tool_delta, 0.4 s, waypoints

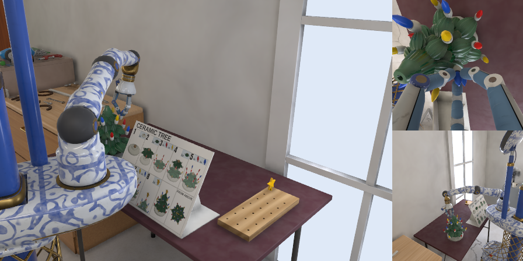R -337 552 1609, -21 97 -12, 97 22 10, 11, tips 0 -13 147, 12 6 147, -13 7 147. Base. Camera 1514, 0 37 93, 100 -1 0

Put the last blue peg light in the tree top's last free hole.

R500500494500500500514t500491500i508505500m492505500 B500500500
